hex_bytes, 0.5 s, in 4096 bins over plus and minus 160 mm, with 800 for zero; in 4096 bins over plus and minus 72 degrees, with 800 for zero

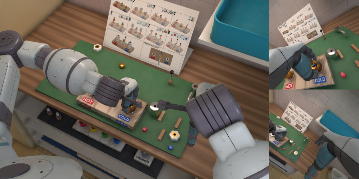R 168 678 403, 0 100 0, 39 0 92, 119, tips 21 -14 152, 30 130 154, 6 130 155. L -34 958 644, 1 100 -1, -28 -1 -96, 42, tips 22 -27 153, 34 -89 154, 9 -89 154. Base. Camera 1043, -1 80 60, 100 1 0

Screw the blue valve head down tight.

80080080080080080000080080080080080080080080080080580480580580190ACC88097537E57FB85D7F67F985E7E8800800800
